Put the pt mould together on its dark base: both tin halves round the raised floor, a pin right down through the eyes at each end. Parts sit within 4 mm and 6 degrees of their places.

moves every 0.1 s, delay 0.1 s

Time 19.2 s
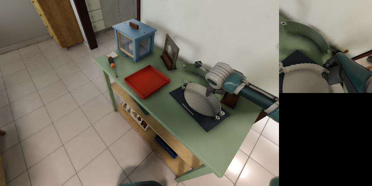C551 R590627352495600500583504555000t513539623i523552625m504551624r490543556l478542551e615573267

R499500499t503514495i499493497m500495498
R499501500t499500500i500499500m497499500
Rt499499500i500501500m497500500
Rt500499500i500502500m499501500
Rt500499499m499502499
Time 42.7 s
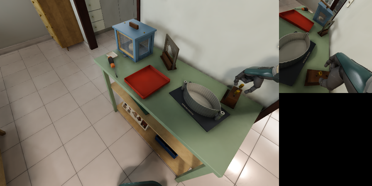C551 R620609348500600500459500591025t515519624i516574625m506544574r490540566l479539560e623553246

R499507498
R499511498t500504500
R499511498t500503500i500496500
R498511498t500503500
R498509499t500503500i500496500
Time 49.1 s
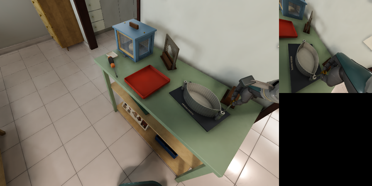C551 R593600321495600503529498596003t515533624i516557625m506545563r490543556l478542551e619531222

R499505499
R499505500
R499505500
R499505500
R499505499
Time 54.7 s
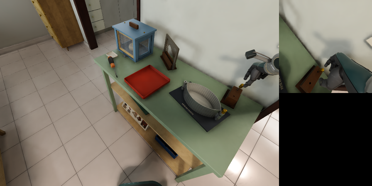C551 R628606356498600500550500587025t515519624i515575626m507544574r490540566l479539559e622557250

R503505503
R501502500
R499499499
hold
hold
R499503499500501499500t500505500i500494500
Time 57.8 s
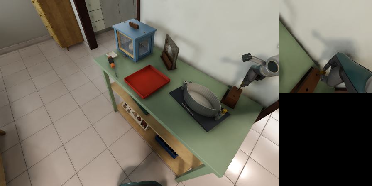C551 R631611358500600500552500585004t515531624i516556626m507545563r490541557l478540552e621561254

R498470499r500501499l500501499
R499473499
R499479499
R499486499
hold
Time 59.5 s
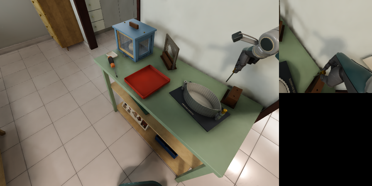C551 R608592363501600501547499588004t515531624i516556626m507545563r490543556l478541551e619562261

R441499509500496499500
R440499509500496499500
R440499510500495499500
R441500509500495499500
R445502508500496499500
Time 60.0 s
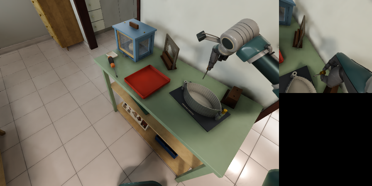C551 R579592368504600501540498592004t515531624i516556626m507545563r490543556l478541551e611569276

R453503507500497499500
R469508505
R485513502500499500500e495503505
R495511499e501501498
hold
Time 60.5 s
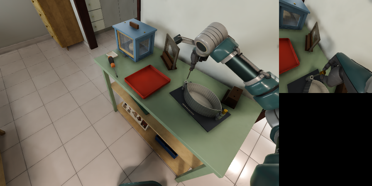C551 R563597370505600501536498593004t515531624i516556626m507545563r490543556l478541551e603574286

R499499499
hold
hold
hold
R499500499
R499502499
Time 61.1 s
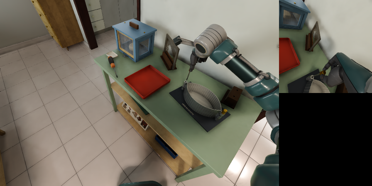C551 R563597371504600501536498593004t515531624i516556626m507545563r490543556l478541551e603574286

R499505499
R499506499
R499505498
R499505498
R499505499
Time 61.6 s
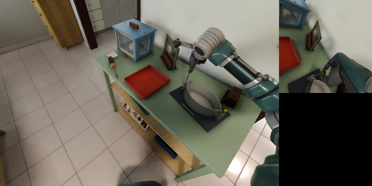C551 R563600370504600501536498593004t515531624i516556626m507545563r490543556l478541551e603575285

R499505499
R499505499
R499505499
R499505499
R499505499
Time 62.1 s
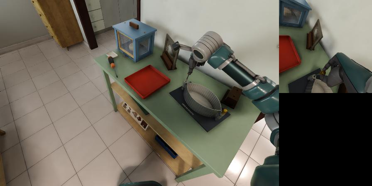C551 R563603371504600501536498593004t515531624i516556626m507545563r490543556l478541551e603576285

R499505499
R500505499
R500505499
R500505499t502513496
R499505499
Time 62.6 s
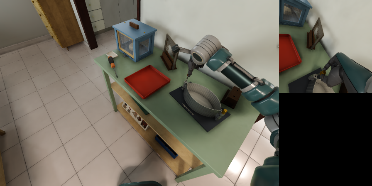C551 R563606371504600501536498593004t515531624i516556626m507545563r490543556l478541551e604577284

R499505499
R499505499
R499505499
R499505499
R499505499
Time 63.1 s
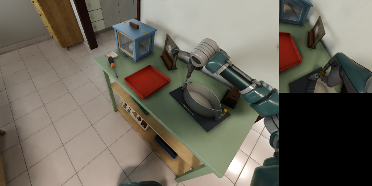C551 R563609371504600501536498593004t515531624i516556626m507545563r490543556l478541551e604578283

R499505499
R499505499
R499505499
R499505499
R499504499
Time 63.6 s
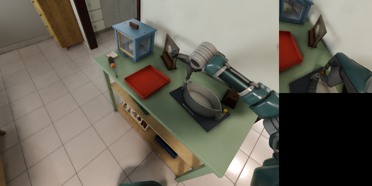C551 R563612371504600501536498593004t515531624i516556626m507545563r490543556l478541551e604579283

R499504499
R499505499
R499505499
R499505500
R499505500
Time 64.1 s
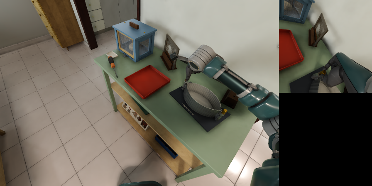C551 R563615371504600501536498593004t515531624i516556626m507545563r490543556l478541551e604580283

R499506499
R500505499
R500503499
R500502499500500499500
hold
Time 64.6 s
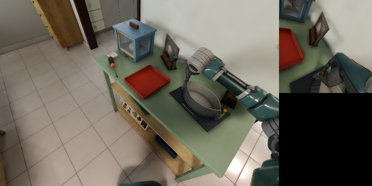C551 R563617371504600501536497593004t515531624i516556626m507545563r490543556l478541551e603581282

R499499499500500500500
hold
hold
hold
hold
hold
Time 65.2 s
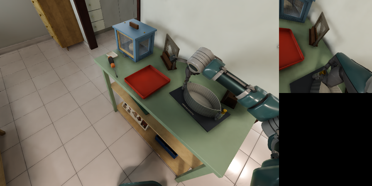C551 R563617371504600501536497593004t515531624i516556626m507545563r490543556l478541551e603581282

Rt501509498i501490497
Rt500503499i500497499
R499499499t500499500i500501500
Rt500499500i500501500
Rt500498500i500502500
Rt500498500i499502500
Rt500494500i499508499m500500502r500499502l500499501
Rt500489500i499515499m500499505r500499504l500499504
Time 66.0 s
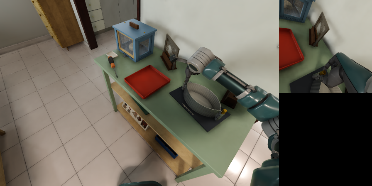C551 R563617371504600501536497593009t515528624i516558626m507545563r490543556l478541551e603581282

Rt500489500i499515499m500497506r500498507l501498506
Rt500494500m500500505
Rt500499500m499500506l500500502
Rt500502500m499500505r500500502l500500502
Rr500500502
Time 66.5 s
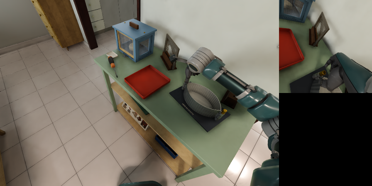C551 R563617371504600501536497593027t515517624i514574625m506544570r490540563l478539557e603581282

Rm500500502r500500502l501499502
R499497499r500500502l501500502
R499491499
R499484499
R499474499
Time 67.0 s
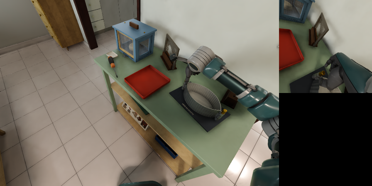C551 R563615371505600501536497593025t515519624i515575625m506543574r490540566l479539560e603581282

R499466499500500501500
R499461499499500502500
R499462499499500503500
R499470499
R500479499500500502500
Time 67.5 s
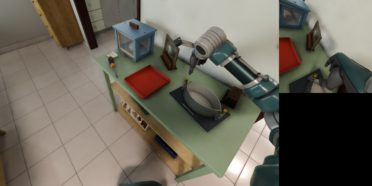C551 R563598371502600500536499593025t515519624i515575625m506543574r490540566l479539560e603576285

R499490499
R500496499
hold
hold
hold
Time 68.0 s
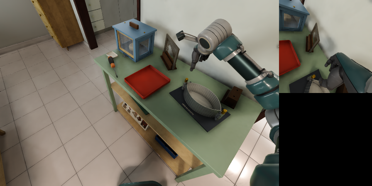C551 R563594371500600500536500593025t515519624i515575625m506543574r490540566l479539560e603574286

hold
hold
hold
hold
hold
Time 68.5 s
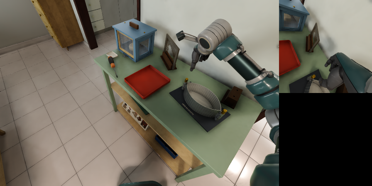C551 R563594371500600500536500593025t515519624i515575625m506543574r490540566l479539560e603574286

done
